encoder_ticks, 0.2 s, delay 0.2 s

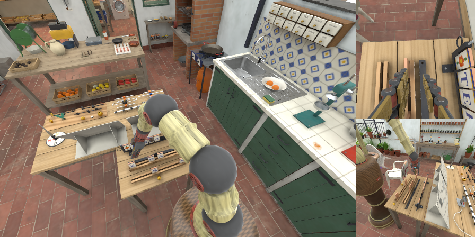R joints -10 25 51 76 51 31 -118, 595 217 171, 5 42 -91, 99 -12 0, 26. Torso joints 415. Base. Camera 48 158 1103, 57 -30 -77, -46 -89 0
1932,2327,2624,2913,2627,2405,706,26,415,0,0,2048

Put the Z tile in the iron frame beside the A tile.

1887,2342,2636,2915,2694,2376,678,26,414,0,0,2048
